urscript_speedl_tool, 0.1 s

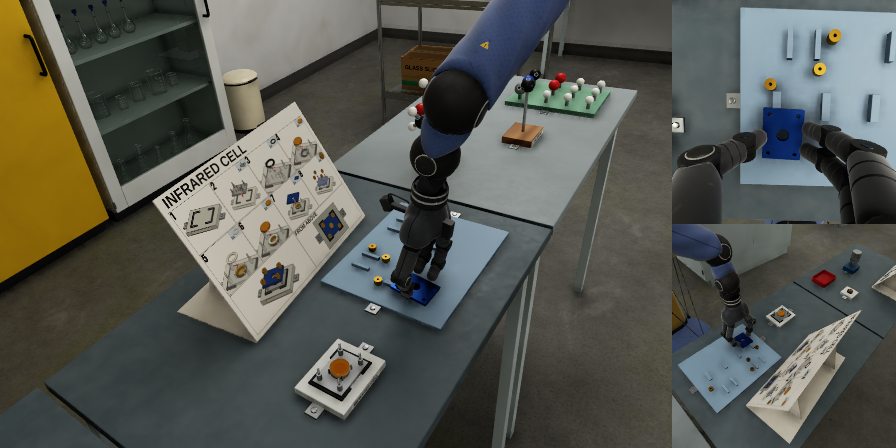R 85 652 748, -11 99 7, 61 1 80, 44, tips 0 -34 177, 15 33 178, -15 32 178. Camera 684, -6 57 82, 100 10 0

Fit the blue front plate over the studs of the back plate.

speedl(in_tool([0.000, -0.001, 0.000, 0.00, 0.00, 0.00]), a=5)
rq_move(182)
set_thumb([0.000, 0.000, 0.000])
set_index([0.000, 0.000, 0.000])
set_middle([0.000, 0.000, 0.000])
